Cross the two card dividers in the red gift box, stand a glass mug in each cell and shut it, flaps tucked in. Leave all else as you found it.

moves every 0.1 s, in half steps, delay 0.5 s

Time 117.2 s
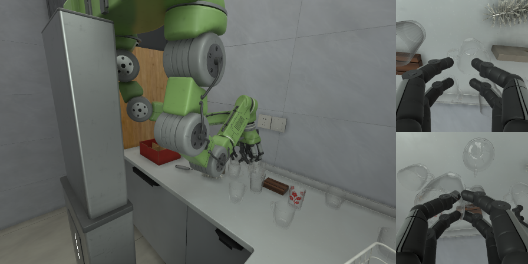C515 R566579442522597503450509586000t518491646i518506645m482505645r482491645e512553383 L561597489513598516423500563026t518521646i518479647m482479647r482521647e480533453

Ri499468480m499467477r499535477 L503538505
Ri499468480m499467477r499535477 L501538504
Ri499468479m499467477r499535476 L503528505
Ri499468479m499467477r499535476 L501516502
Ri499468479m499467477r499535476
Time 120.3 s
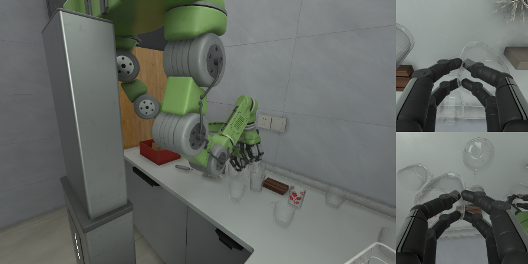C515 R566580442522597503449509586000t518491646i518506645m482505645r482491645e512552383 L565615492514598515428500569000t517508645i518493645m482492646r482506646e485536456

Ri498469480m498467477r498535476
Ri498469480m498467477r498535476
Ri498469480m498467477r498535476
Ri498469481m498467478r498535476
Ri498469481m498467478r498535476
Ri498469481m498467478r498535476 L497484500
Ri498469481m498467478r498535476 L497464500
Ri498469481m498467478r498535476 L497442500t502476485i499533478m499536476r499465476
Ri498469481m498467478r498535476 L497428500
Ri498469481m498467478r498535476 L497410500
Ri498469481m498467478r498535476 L496390498
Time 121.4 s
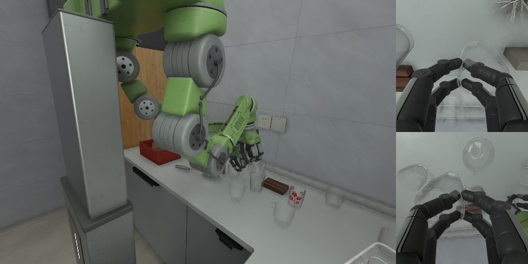C515 R566579442522597503449509586000t518491646i518506645m482505645r482491645e512552383 L565615492514598515428500569000t517508645i518493645m482492646r482506646e485537456

R490496510i498469481m498467478r498535476 L477384502
R481498526i498469481m498467478r498535476 L452386505
R469498546i498469481m498467478r498535476e501484522 L423402509e481488501
R458496562i498469481m498467478r498535476 L400418512
R451496576i498469481m498467478r498535476 L387430514
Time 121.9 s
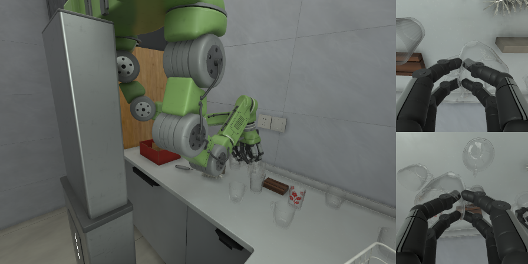C515 R566579442522597503449509586000t518491646i518506645m482505645r482491645e512552383 L565596492515598515428500569000t518508645i518493645m482492646r482507646e483533455

R444498587i498469481m498467478r498535476 L386434515
R440496595i498469481m498467478r498535476 L387432517
R441496593i498469481m498467478r498535476 L388436518e443496496
R441498593i498469481m498467478r498535476e497490541 L387450527e451508500
R443498592i498469481m498467478r498535476e491476570 L385466542
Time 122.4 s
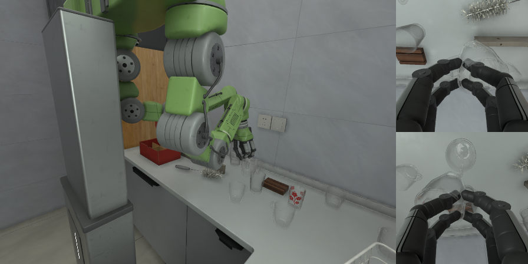C515 R559579453522597503450509586000t518491646i518506645m482505645r482491645e512550387 L547570494516598516428501569000t518508645i518493645m482492646r482507646e472530453

R449496583i498469481m498467478r498535476 L389484557501500504500
R457494570i498469481m498467478r498535476 L392504569i499533478m499536475r499465475
R466496552i498469481m498467478r498535476 L397518576502500506500i499533478m499536475r499465475
R477496536i498469481m498467478r498535476 L404526578i499533479m499536476r499465476
R488498518i498469481m498468478r498535476 L409530579502500503500i499533479m499536476r499465476
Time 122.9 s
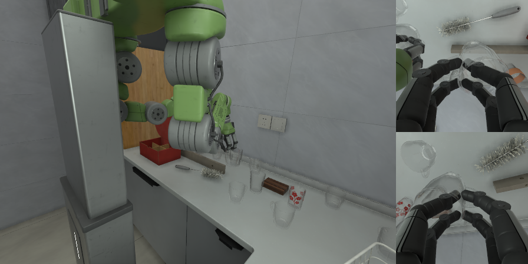C515 R543580479523597503450509586000t518491646i518506645m482505645r482491645e511544404 L517554500516598515428501569000t518508645i518493645m482492646r482507646e453531451

Ri498469481m498468478r498535476 L410530581502500503500i499533478m499536475r499465475
R499498496i498469481m498468478r498535476 L408530581505500504500i499533478m499536475r499465475
Ri498469481m498468478r498535476 L406530582i499533479m499536476r499465476
Ri498469481m498468478r498535476 L408530581505500504500i499533479m499536476r499465476
Ri498469481m498468478r498535476 L408530581i499533478m499536475r499465475
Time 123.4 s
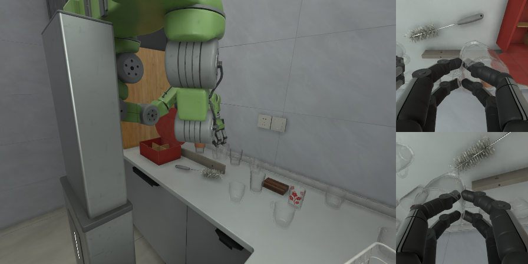C515 R534579494522597502450509586000t518491646i518506645m482505645r482491645e508538418 L491557518514598516428499570000t518508645i518493645m482492646r482507646e443533453

Ri498469481m498468478r498535476 L409530582i499533478m499536475r499465475
Ri498469482m498468479r498535476 L409528582505498504500i499533479m499535476r499465476
Ri498469482m498468479r498535476 L408528581i499533479m499535476r499465476
Rt502527481i498469481m498468478r498535476 L409528579505500504500i499533479m499536476r499465476
Ri498469481m498468478r498535476 L417526574i499533479m499536476r499465476
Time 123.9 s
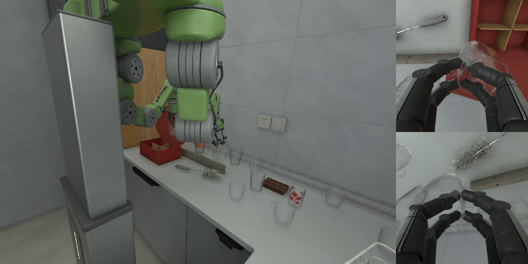C515 R533579495522597503449509586000t518491645i518506645m482505645r482491645e508538419 L464567543512598518429496570000t518508645i518493645m482492646r482507646e438539464

Ri498469481m498468478r498535476 L426522565i498533478m499536475r499465475
Ri498469481m498467478r498535476 L442514549505500504500i498533478m499535475r499465475
Ri498469481m498467478r498535476 L458508535i498533479m498535476r498465476
Ri498469481m498468478r498535476 L478504518i498533479m498535476r498465476
Ri498469481m498468478r498536476 L493498505i498533479m498535476r498465476
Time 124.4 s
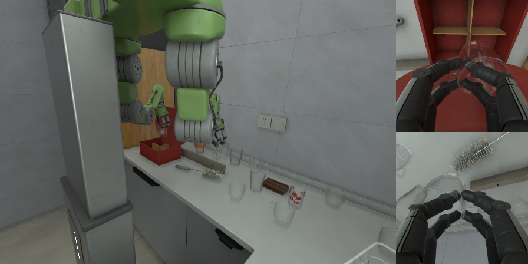C515 R533580495522597503449509586000t518492645i518506646m482505646r482491645e508538418 L442575563510598519429494570000t518508645i518493645m482492646r482507646e431540479

Ri498469481m498468478r498535476 Li498533479m498535476r498465476
Ri498469481m498468478r498535476 Li498533479m498535476r498465476
Ri498469481m498467478r498535476 Li498533479m498535476r498465476
Ri498469481m498468478r498535476 Li498533479m498535476r498465476
Ri498469481m498468478r498535475 Li498533479m498535476r498465476
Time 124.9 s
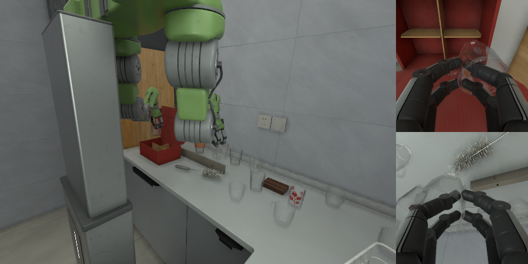C515 R533580495522597503449509586000t518492645i518506646m482505645r482491645e508538418 L427580576509598520429492570000t518508645i518493645m482492645r482507646e426538488

Ri498469481m498468478r498535475 L504494495i498533479m498535476r498465476
R501496494i498469482m498468479r498535476 Li498533479m498535476r498465476
Ri498469481m498467478r498535476 Lt502475484i498533479m498535476r498465475
Ri498469481m498467478r498535476 Li498533479m498535476r498465475
Ri498469481m498468478r498535476 Li498533479m498535476r498465476
Ri498469482m498468479r498535476 L502500499i498533479m498535476r498465476
R500498497i498469482m498468479r498535476 L512514506502498499500i498533479m498535476r498465476
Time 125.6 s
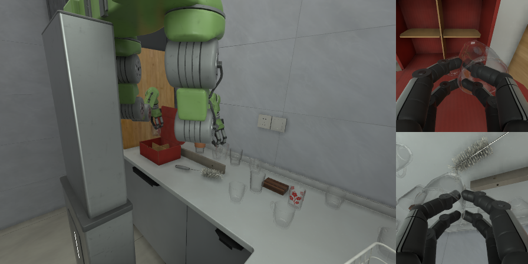C515 R533580495522597503449509586000t518492645i518506646m482505645r482491645e508538418 L427580576509597521429491570000t518508645i518493645m482492645r482507646e426538488

Ri498469482m498468479r498535476 L522530514502496499500i498533479m498535476r498465475
Ri498469481m498467478r498535476 L523542515502496499500i498533479m498535476r498465475
Ri498469481m498467478r498535476 L519548513502496499500i498533479m498535476r498465475
Ri498469481m498468478r498535475 L511550505i498533479m498535476r498465475e504504499
Ri498469482m498468479r498535476 L503550498i498533479m498535476r498465475
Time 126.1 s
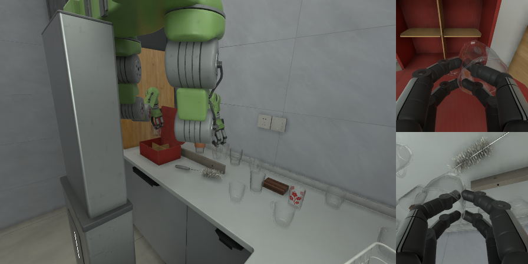C515 R534579495522597503449509586000t518492645i518507646m482505646r482491645e508538418 L428580576509597521429491570000t518508645i518493645m482492645r482507646e426538488

Ri498469482m498468479r498535476 L501554494i498533479m498535476r498465475
Ri498469481m498468478r498535476 L499558496i498533479m498535476r498465475
Ri498469481m498468478r498535476 L500560497i498533479m498535476r498465475
Ri498469482m498468479r498535476 L499556496i498533479m498535476r498465475
Ri498469482m498468479r498535476 L499544496i498533479m498535476r498465475
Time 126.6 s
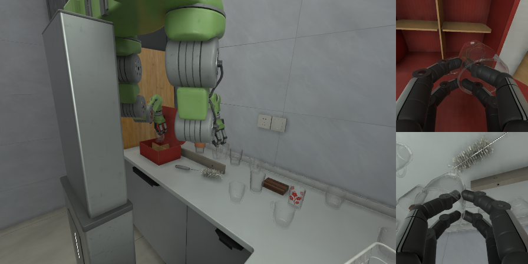C515 R534579495522597503449509586000t518492645i518507646m482505646r482491645e508537418 L433593581509597521427492568000t518508645i518493645m482492645r482507646e428539490

Ri498469482m498468479r498535476 L499530496i498533479m498535476r498465475
Ri498469481m498468478r498535475 L499520496i498533479m498535476r498465475
Ri498469481m498468478r498535475 L499514496t501482490i498524487m498526485r498474485
Ri498469482m498468479r498535476 L500506497t500495498i500508497m500508497r500492497
Ri498469482m498468479r498535476 Lt500501500i500499500m500499500r500501500
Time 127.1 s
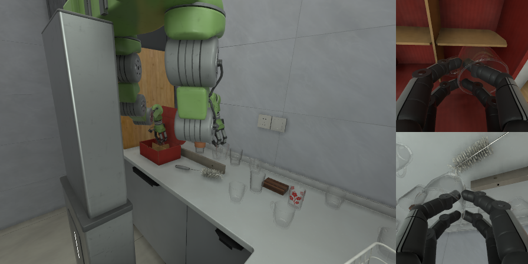C515 R534580495522597503449509586000t518492645i518507646m482505646r482491645e508537418 L433609581509597521427492568000t518508645i518493645m482492645r482507646e428543490

Ri498469482m498468479r498535476 L499506496t500501500i500499500m500499500
Ri498469481m498468478r498535475 Lt500501500i500499500m500499500r500501500
Ri498469481m498468478r498535475 Lt500502500i500498500m500498500r500502500
Ri498469482m498468479r498535476 Lt500503500i500497500m500497500r500503500
Ri498469482m498468479r498535476 Lt501503499m500497499r500503499
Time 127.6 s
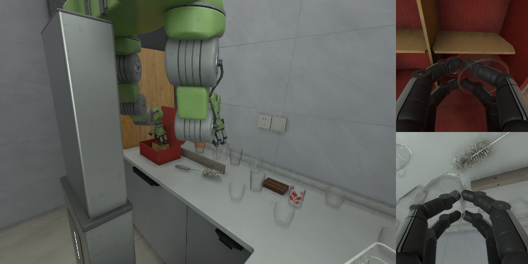C515 R534579494522597503449509586000t518492645i518507646m482505646r482491645e508537418 L433614581509597522427492568001t518509646i518492646m482492646r482508646e428544490

Ri498469482m498468479r498535476 Lt500501500m500499500r500501500
Ri498469482m498468479r498535476
Ri498469482m498468479r498535476 Li500499500m500499500r500502500
Ri498469481m498468478r498535475 Lt500501500m500499500
Ri498469481m498468478r498535475 Li500498500r500503500
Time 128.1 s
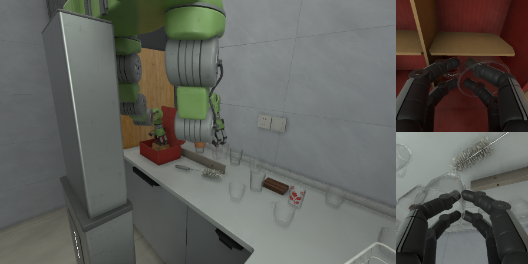C515 R534580495522597503449509586000t518492645i518507646m482505646r482491645e508537418 L433615581509597522427492568008t518512646i518489646m482488646r482511646e428544490

Ri498469482m498468479r498535476
Ri498469482m498468479r498535476
Ri498469482m498468479r498535476
R503496493i498469482m498468479r498535476 L500490497
R515492480i498469482m498468479r498535476 L500470497
R530490464i498469482m498468479r498535476 L498450494t500501501i500500501m500499501
R546486448i498469482m498468479r498535476 L495434489
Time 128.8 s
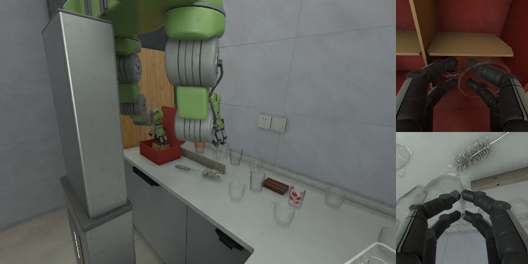C515 R534580495522597503449509586000t518492645i518507646m482505646r482491645e508537418 L433615581509597522427492568012t518514646i518486646m482486646r482515646e428544490

R557482435i498469482m498468479r498535476 L494426477500498500500t500505500i500495500m500495500r500505500
R569480424i498469482m498468479r498535476 L497424455500496500500t500506500i500494500m500494500r500506500
R576480417i498469482m498468479r498535476 L514438434499492498500
R579478414i498469482m498468479r498535476 L552466421499484498500
R579478414i498469481m498468478r498535475 L584488415497480500500
